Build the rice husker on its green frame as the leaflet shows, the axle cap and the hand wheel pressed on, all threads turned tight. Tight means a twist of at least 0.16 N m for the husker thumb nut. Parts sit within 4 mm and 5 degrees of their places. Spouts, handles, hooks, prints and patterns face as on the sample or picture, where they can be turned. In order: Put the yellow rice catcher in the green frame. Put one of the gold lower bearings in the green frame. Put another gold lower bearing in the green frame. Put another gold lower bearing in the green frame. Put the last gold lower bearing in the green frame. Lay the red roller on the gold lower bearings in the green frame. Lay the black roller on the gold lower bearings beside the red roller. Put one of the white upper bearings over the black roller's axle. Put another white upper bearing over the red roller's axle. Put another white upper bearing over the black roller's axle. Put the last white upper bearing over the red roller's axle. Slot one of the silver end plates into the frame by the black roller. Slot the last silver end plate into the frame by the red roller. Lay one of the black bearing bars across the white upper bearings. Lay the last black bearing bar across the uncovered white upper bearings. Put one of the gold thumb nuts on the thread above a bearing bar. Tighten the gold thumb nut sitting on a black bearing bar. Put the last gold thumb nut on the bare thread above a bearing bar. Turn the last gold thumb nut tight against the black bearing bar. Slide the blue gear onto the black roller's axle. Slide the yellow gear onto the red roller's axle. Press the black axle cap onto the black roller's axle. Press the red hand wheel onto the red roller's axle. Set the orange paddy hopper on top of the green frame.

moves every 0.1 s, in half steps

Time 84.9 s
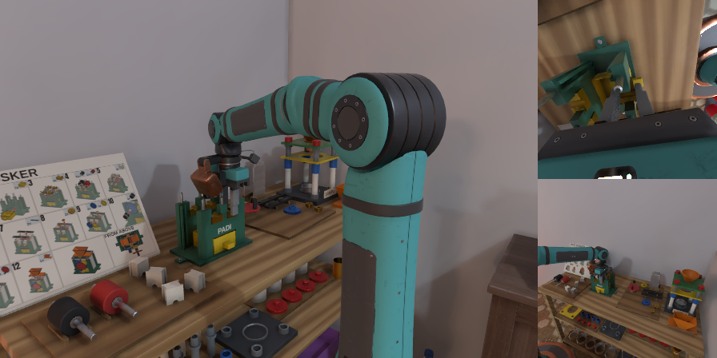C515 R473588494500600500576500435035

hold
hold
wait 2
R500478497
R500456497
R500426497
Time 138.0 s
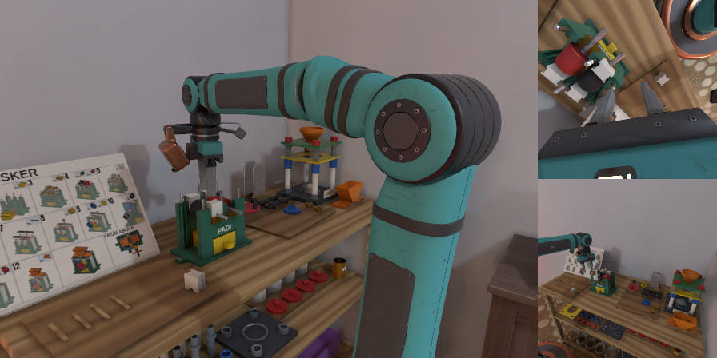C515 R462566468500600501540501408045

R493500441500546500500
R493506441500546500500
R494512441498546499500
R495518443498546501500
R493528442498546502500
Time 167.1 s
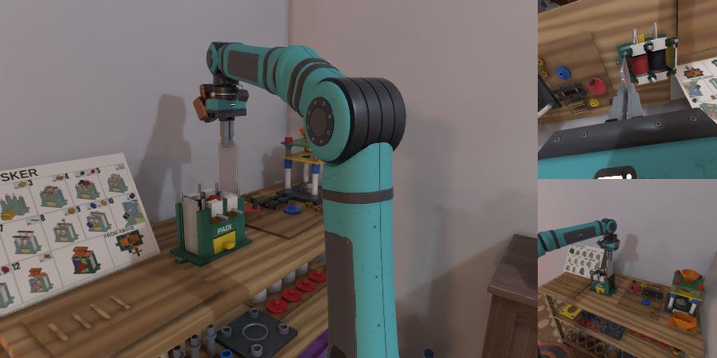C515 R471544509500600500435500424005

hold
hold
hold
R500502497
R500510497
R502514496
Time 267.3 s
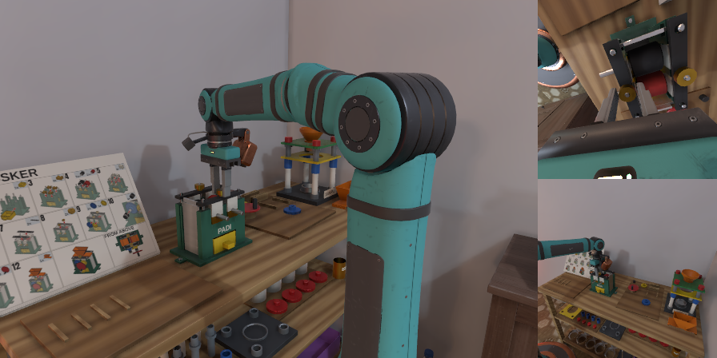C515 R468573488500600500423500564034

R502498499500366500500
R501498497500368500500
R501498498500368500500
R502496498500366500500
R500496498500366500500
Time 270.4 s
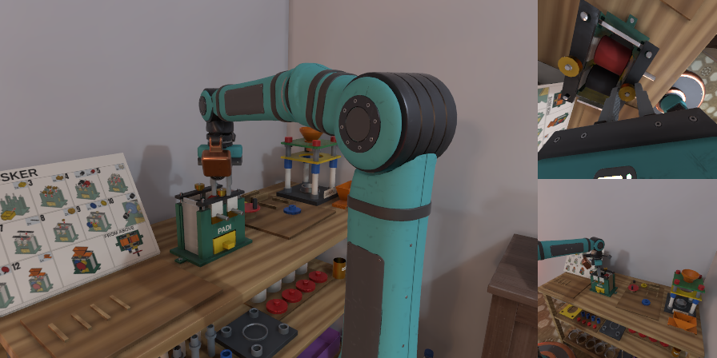C515 R469573488500600500600500492027

R500498498500628500500
R500498498500634500500
R499498498500634500500
R501498497500634500500
R501498499500634500500
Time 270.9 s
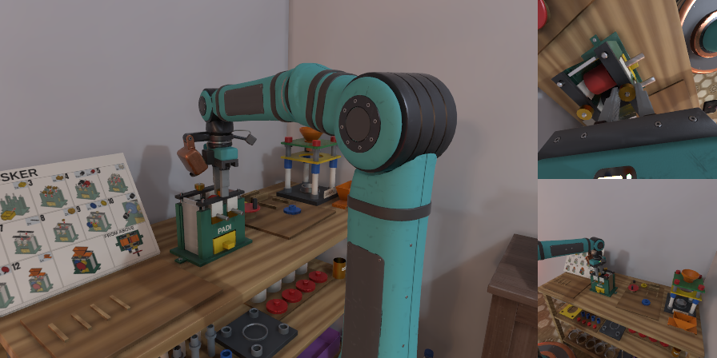C515 R468573488500600500545500411027

R501498498500634500500
R501498498500634500500
R500498498500634500500
R500498498500634500500
R501498498500634500500
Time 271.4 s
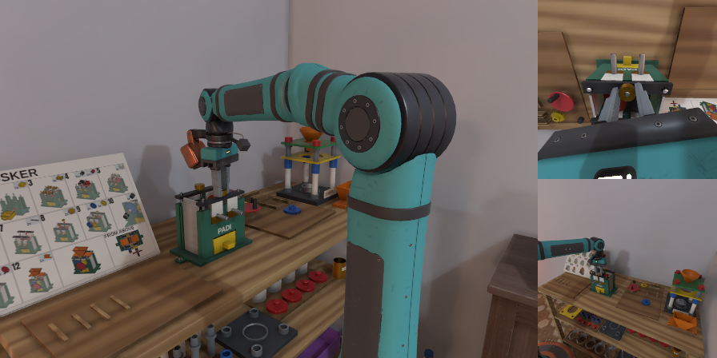C515 R468573488500600500447500415027

R501498497500634500500
R500498497500634500500
R500498497500634500500
R500498496500634500500
R501498496500634500500
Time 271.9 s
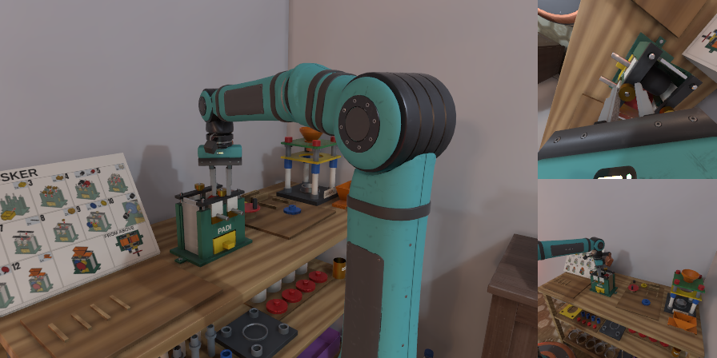C515 R469573488500600500400500502027

R500498496500634500500
R499498496500634500500
R499498496500634500500
R501498497500634500500
R500498497500634500500
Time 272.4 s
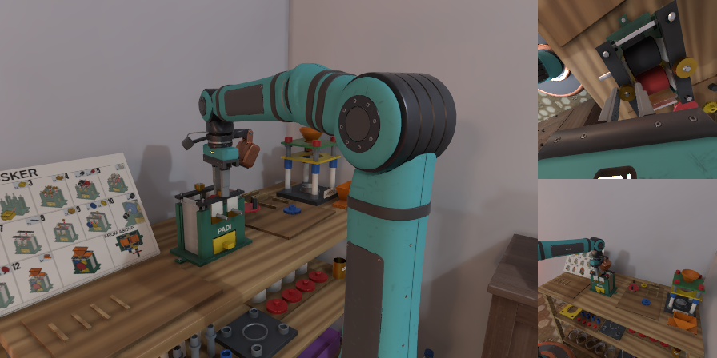C515 R469573488500600500451500587027

R500498497500634500500
R499498497500634500500
R498498498500634500500
R498498498500630500500
R500498498500610500500
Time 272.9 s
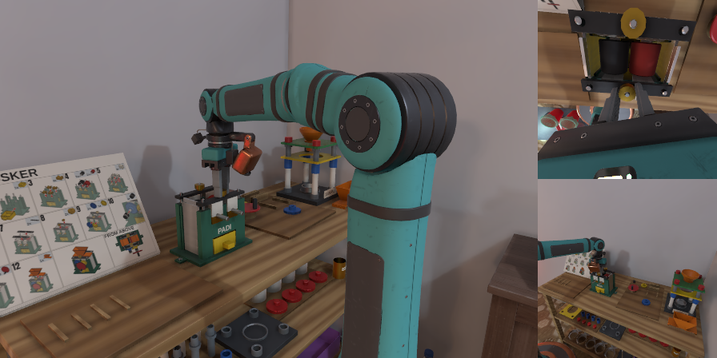C515 R469573488500600500548500588027

R499496498500584500500
R499496498500550500500
hold
hold
hold
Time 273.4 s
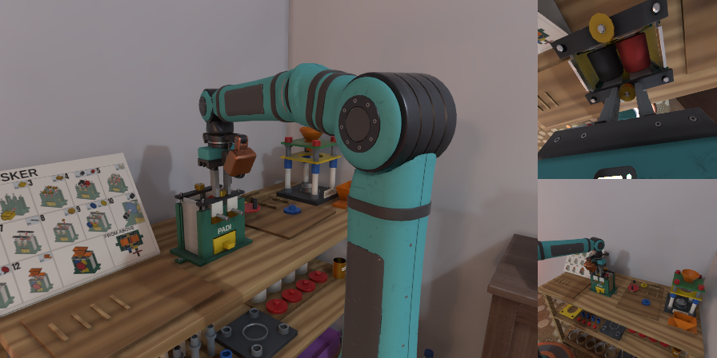C515 R469573488500600500572500569027

R499496499500498500510
R499496499500498500507
hold
hold
R503498497500496500500
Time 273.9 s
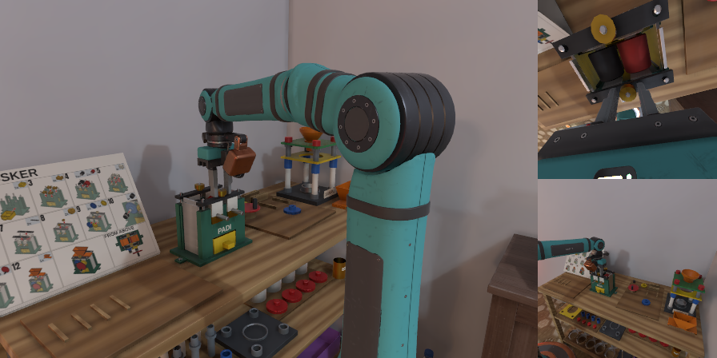C515 R468573488500600500571500570034

R503498497500478500500
R501498499500454500500
R500498497500418500500
R500498497500392500500
R501498497500374500500
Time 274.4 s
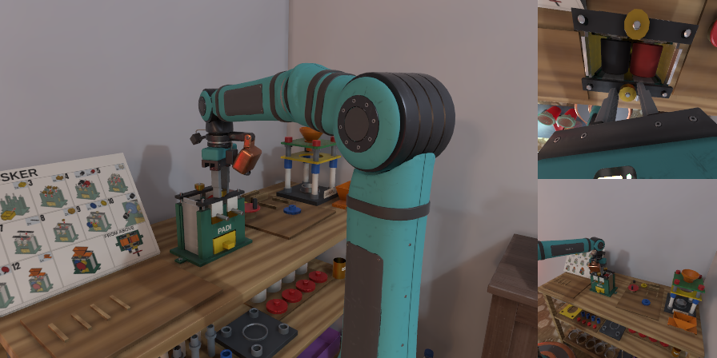C515 R468573488500600499527501596034

R501498497501370502500
R500498498502368502500
R500498498502370500500
R500496498502370500500
R501498498500370500500
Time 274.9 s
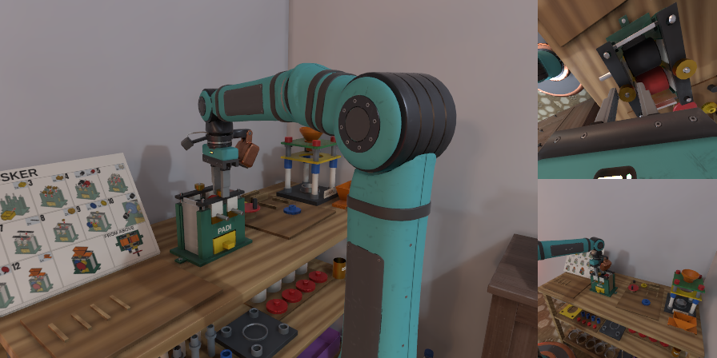C515 R468573488500600500433500575034

R501498498500368500500
R501498499500368500500
R502498499500370500500
R501498497500370500500
R502498498500370500500
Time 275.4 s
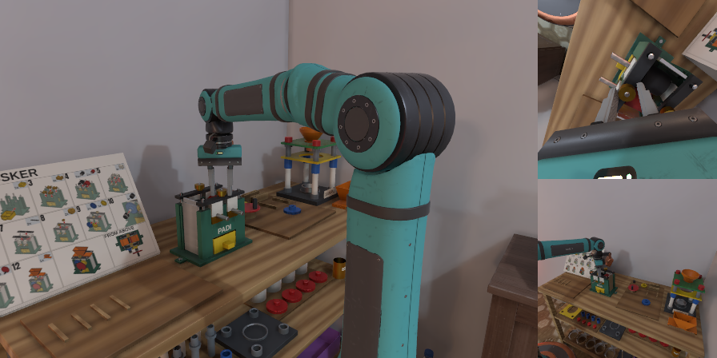C515 R468573488500600500401500483034

R500496498500368502500
R501496498499370502500
R501498498500370500500
R501498498500370500500
R502498499500368500500
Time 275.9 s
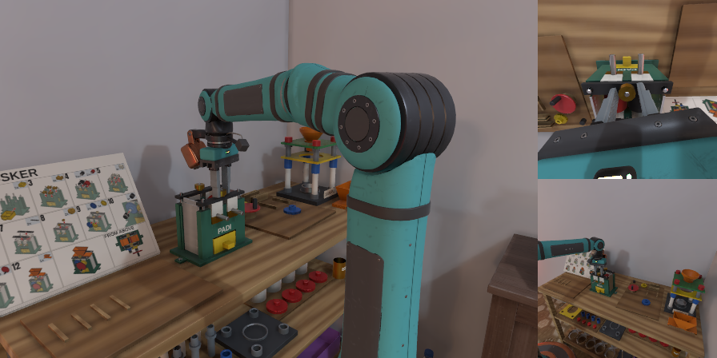C515 R468573488500600500461500408034

R501498497500368500500
R501498498500370500500
R502498498500370500500
R500498498500370500500
R501498498500368500500
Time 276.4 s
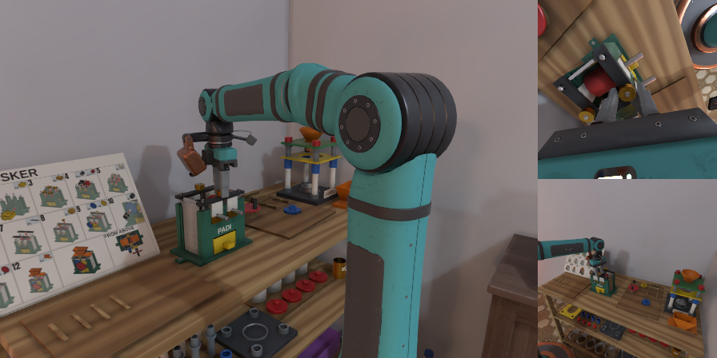C515 R468573488500600500557500418034

R499498497500372500500
R501498498500392500500
R502498499498418501500
R502496499498452501500
hold
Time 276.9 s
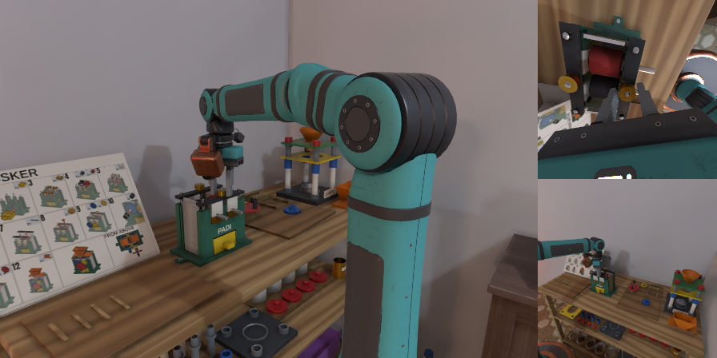C515 R469573488499600500596500472034

hold
R501498498501500498466
hold
R499498498500500500500
hold
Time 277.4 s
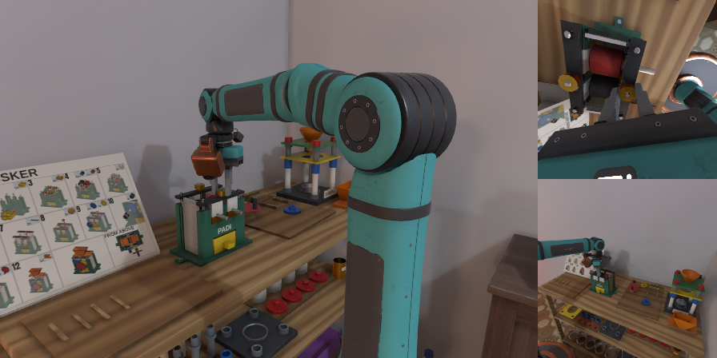C515 R469573488500600500596500473027

R499498498500504500500
R499498498500526500500
R499498498500554500500
R499498498500590500500
R501498497500616500500
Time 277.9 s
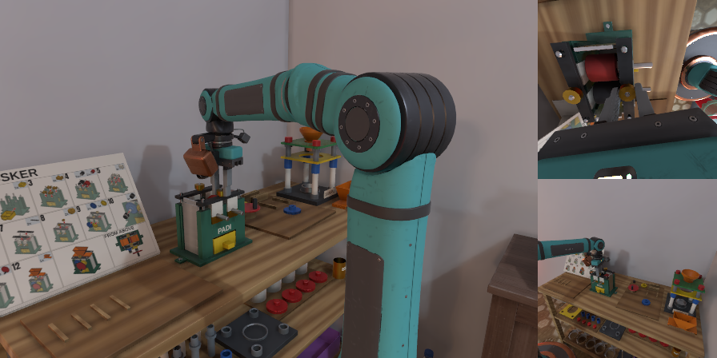C515 R469573488500600500580500440027

R501498497500632500500
R500498497500636500500
R500498497500634500500
R499498497500634500500
R500498498500634500500
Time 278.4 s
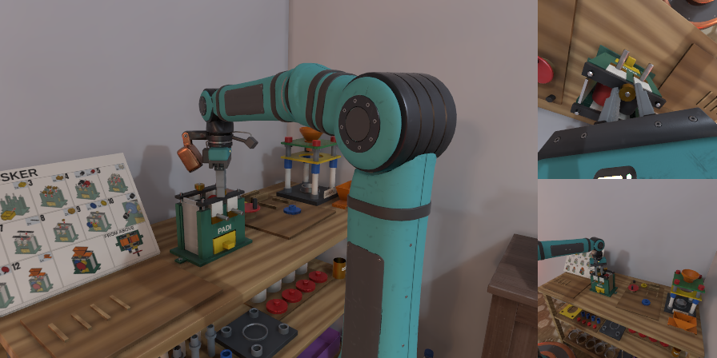C515 R469573488500600500490500401027

R500498498500636500500
R500498498500636500500
R499498498500636500500
R500498497500634500500
R500498497500634500500
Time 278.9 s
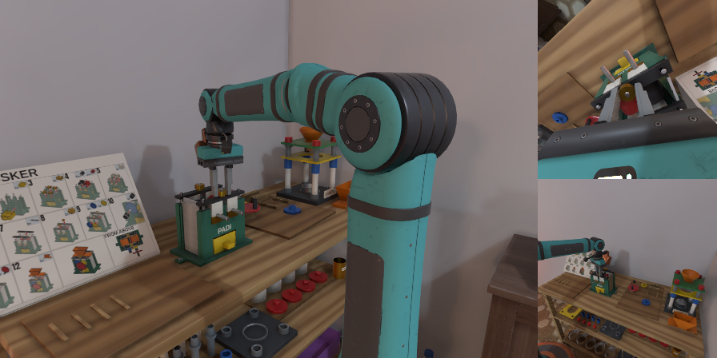C515 R469573488500600500409500458027

R499498497500634500500
R501498498500636500500
R500498498500636500500
R500498498500636500500
R499498498500634500500
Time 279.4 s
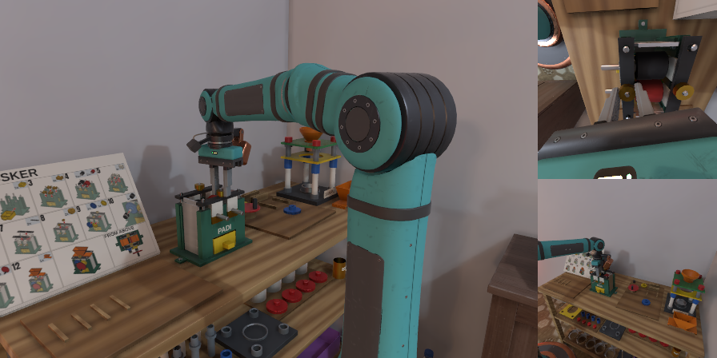C515 R468573488500600500418500557027

R501498497500634500500
R500498497500634500500
R501498498500632500500
R501498498500618500500
R501498498500596500500
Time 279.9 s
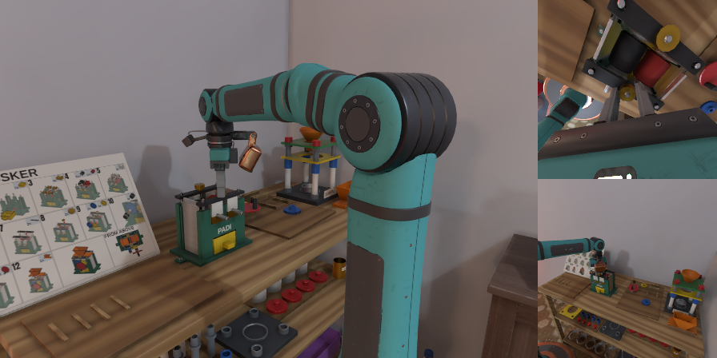C515 R468573488500600500500500600028

R500498498500560500500
hold
hold
hold
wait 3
R502498498500514500500
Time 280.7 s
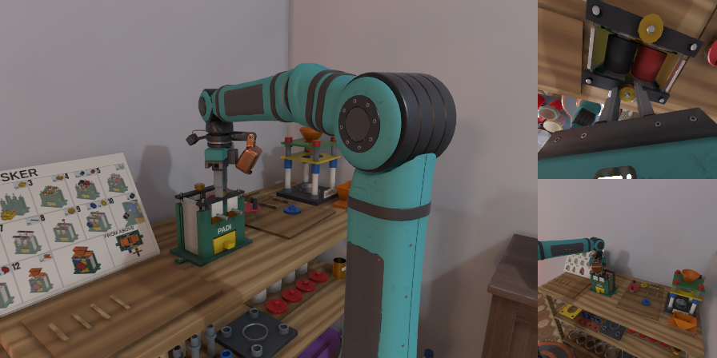C515 R468573488500600500519500598026

R502498498500530500500
R502498498500540500500
R501498498500540500500
R501498497500528500500
R501498497500518500500
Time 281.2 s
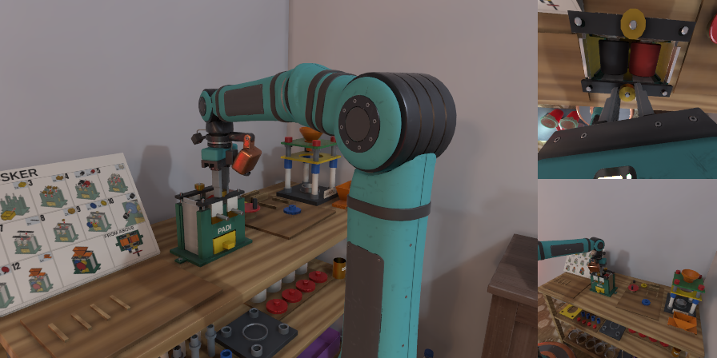C515 R468573488500600500541500591026

hold
hold
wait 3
R501498497500504500510
hold
hold
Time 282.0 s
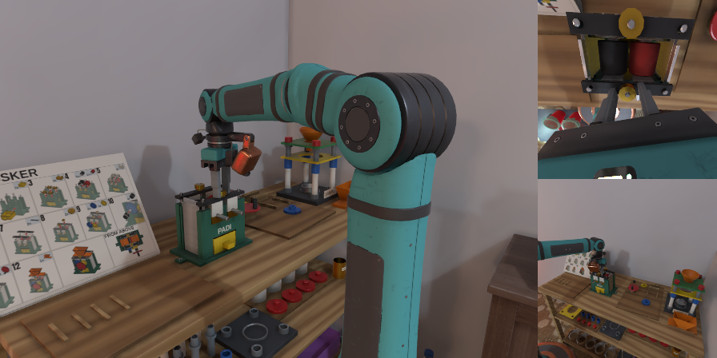C515 R469573488500600500542500591036

hold
hold
hold
R499480498
R500460500
R504446505500496500500
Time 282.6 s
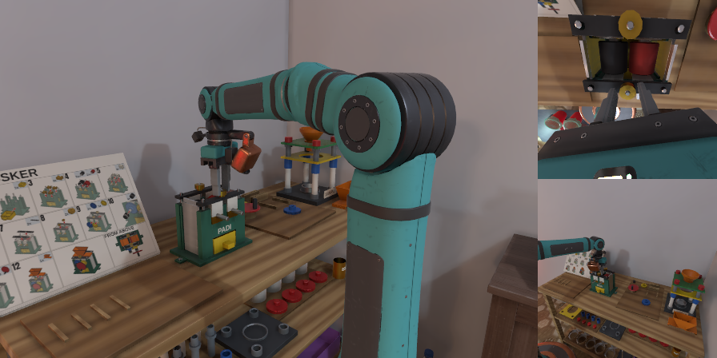C515 R468570488500600500543500590036

R508448512501490502500
R515458526502480504500
R523468540502470505510
R529478553502460506500
R534488560502456506500
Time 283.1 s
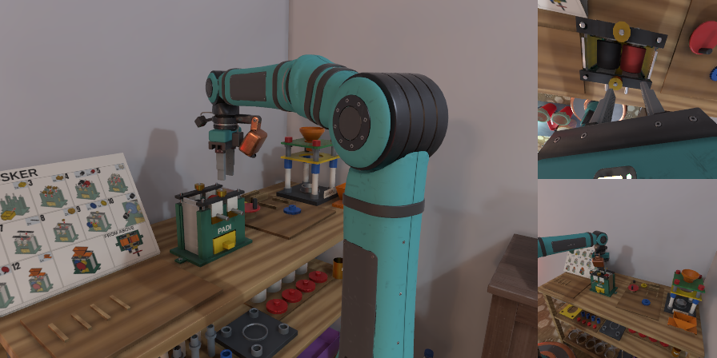C515 R472562495497600501528500596046

R535496563502456506500
R538504564501456506500
R539510565501456508500
R541516567501456508500
R542526570500456508500
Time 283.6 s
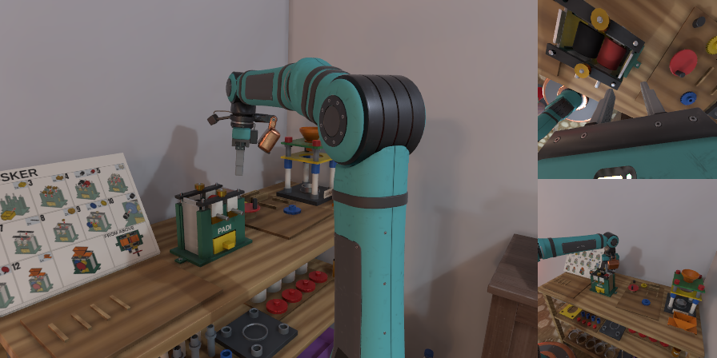C515 R480563510492600499493500600046

R543530569500456506500
R547540571499456506500
R548544571499456506500
R552550573498456506500
R554554575498456506500
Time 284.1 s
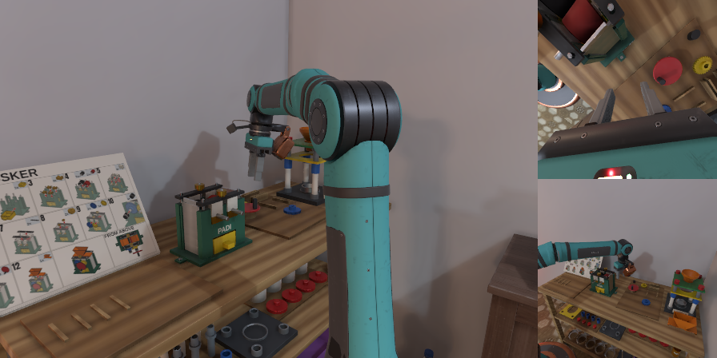C515 R490572526488599494460501592046

R559556576498456505500
R561558577497456505500
R563560576497456505500
R566562576497456505500
R567560579496456505500
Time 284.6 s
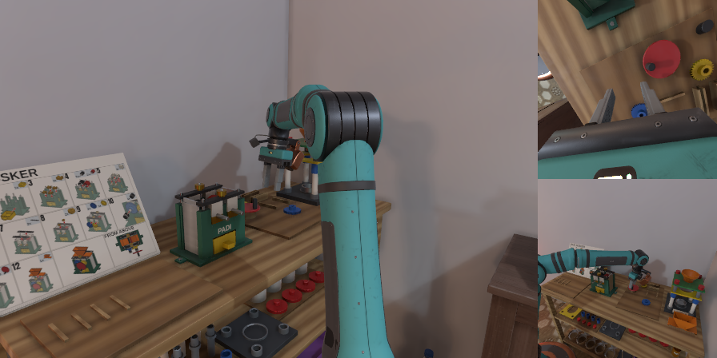C515 R504586544487598487431500573046

R572558579496456504500
R572552578496458504500
R569548573497460503500
R557536558497468502500
R541524540498476501500
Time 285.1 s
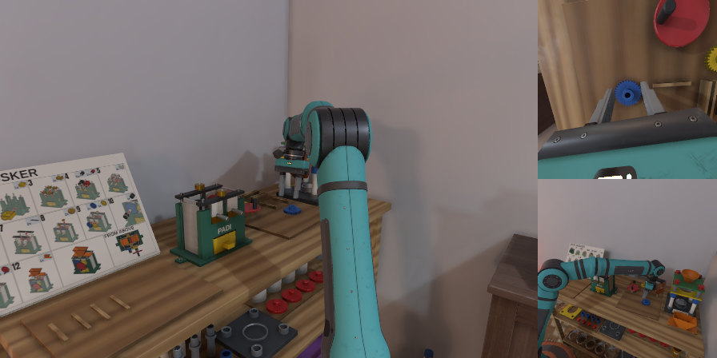C515 R519598561489597479412500548046

R524510519
R510502506500494500500
hold
hold
hold
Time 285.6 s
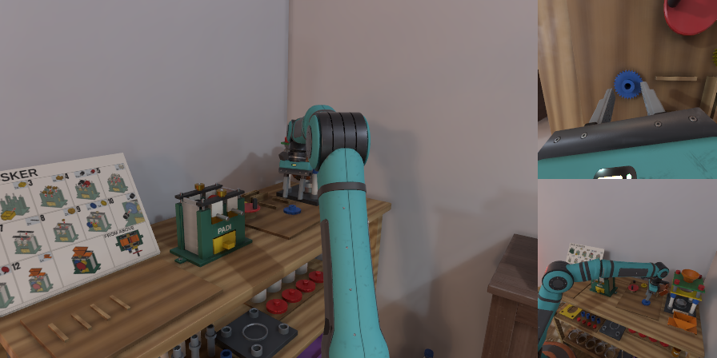C515 R522600564490597478409500542046

R501508497
R501520497
R501534497
R499536498
R498534496
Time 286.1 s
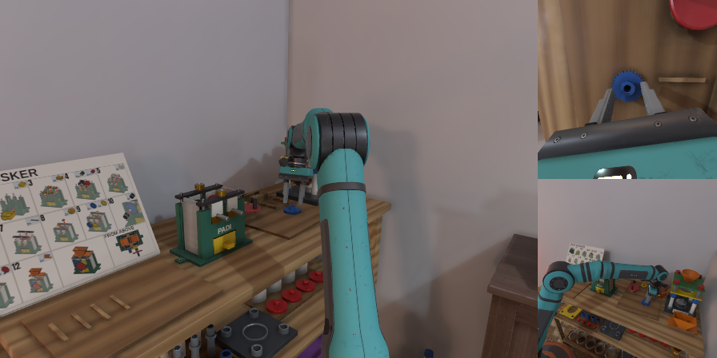C515 R522606564490597478409500542046

R498528496
R501516497
hold
hold
R499498498500500500460
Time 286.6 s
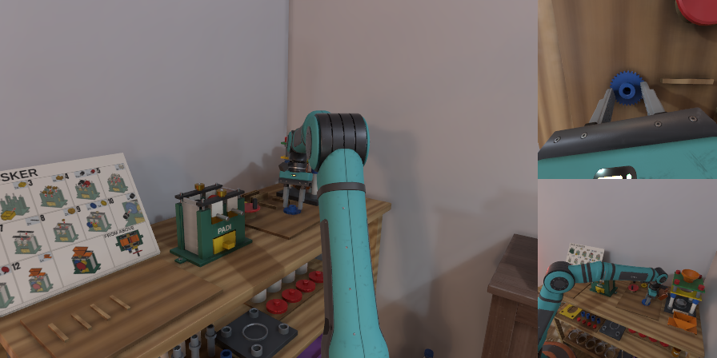C515 R522609564490597478409500542042

R498498496500500500460
R498498496500500500469
hold
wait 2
R499480494
R498466486504500498500
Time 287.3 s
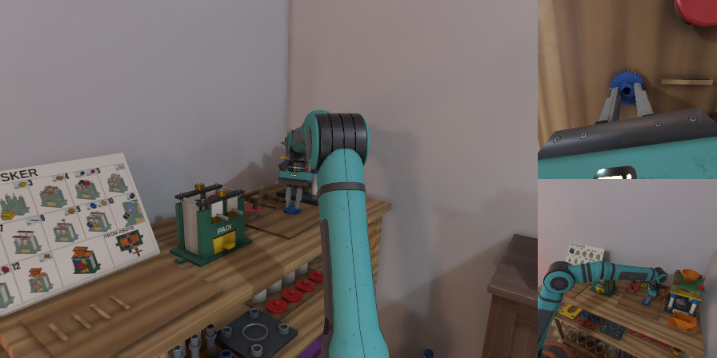C515 R522608564490597478409500542025

R493462466511498490500
R488470442520498482500
R483480417528496476500
R482484403534494473500
R481488396538490476500
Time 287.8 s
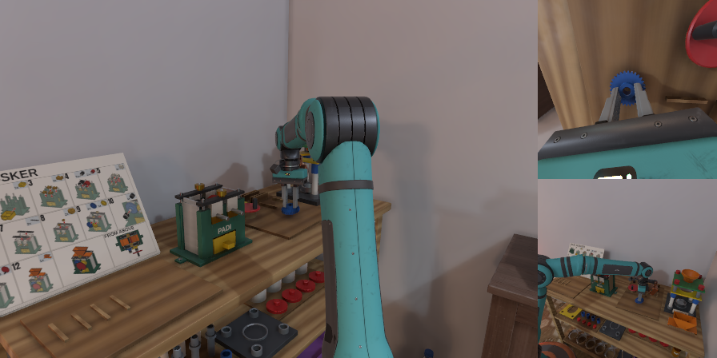C515 R519603549505600495409506540025

R481488399539488478500
R481486401540486481500
R480484404541484483500
R480484407542482486500
R482484411541480489500
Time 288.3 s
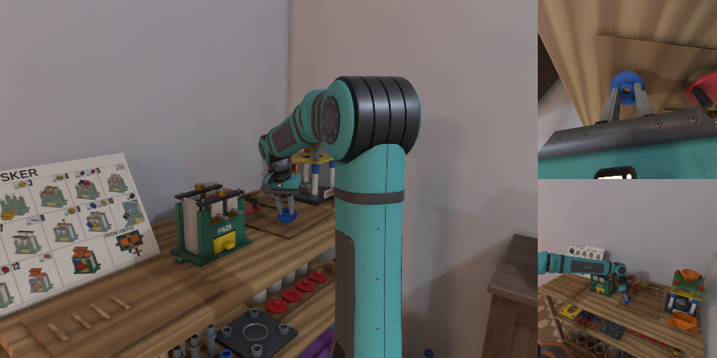C515 R515601528517595527405508532025

R481484414539480491500
R480482416540478494500
R479482419540476495500
R478482423539474498500
R477482425537474500500
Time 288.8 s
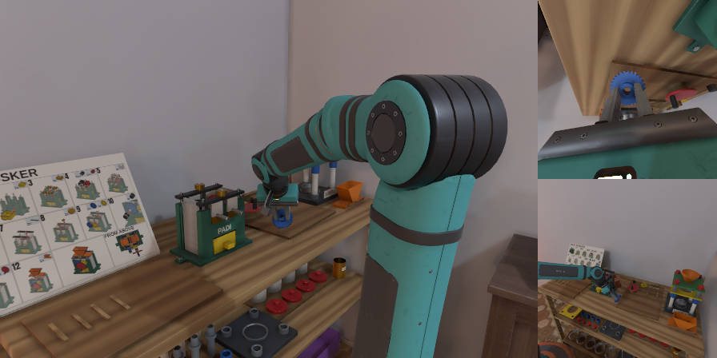C515 R510597510514581557401505516025

R477482429537474503500
R476482431537472505500
R477480432537470504500
R474482436536470506500
R473482437534470505500
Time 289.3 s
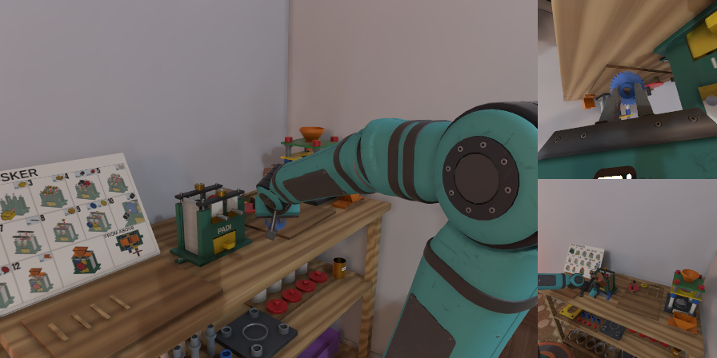C515 R504594495497561579400501495025

R470482439532468507500
R470480442531466508500
R466480444531464510500
R467480446529464509500
R463480448527464508500
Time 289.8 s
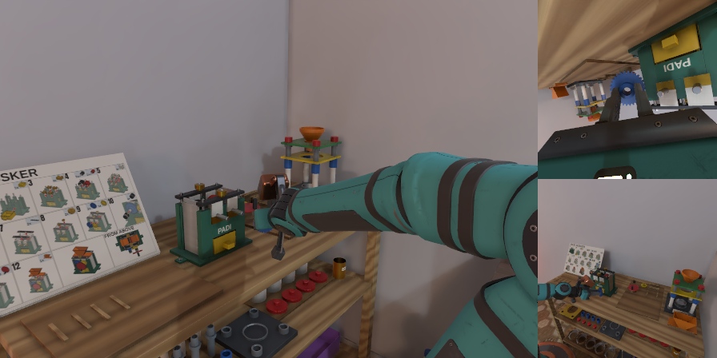C515 R497590483472541587405499469025

R460482451524462509500
R455484452520458509500
R454486455517456507500
R452488461513454506500
R453488466510456506500
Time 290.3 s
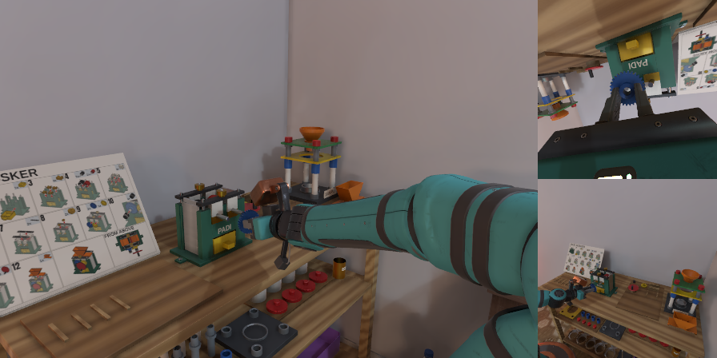C515 R487586473443526578419501441025

R455488474505456503500
R458490482503462502500
R463492496499472501500
R467496507499484501500
R478496509
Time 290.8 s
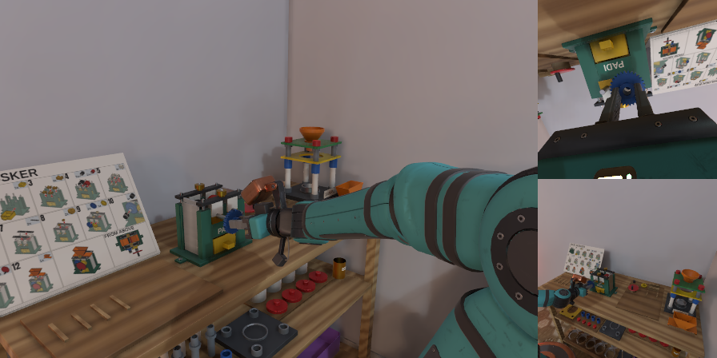C515 R478585470427524563435500424025

hold
hold
hold
R501498502
hold
hold
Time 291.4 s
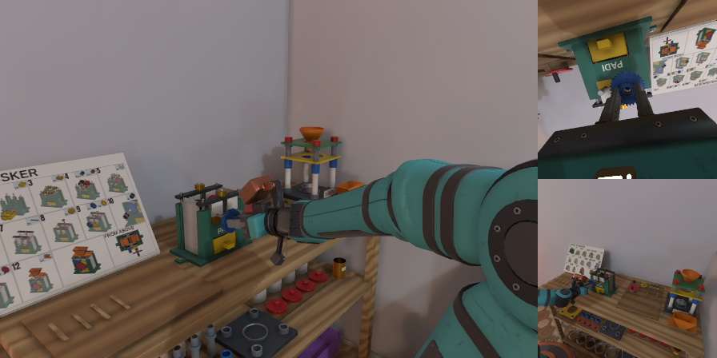C515 R478585471427524563435500424025

R503500503
hold
hold
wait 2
R495496504501500502500
R491494508
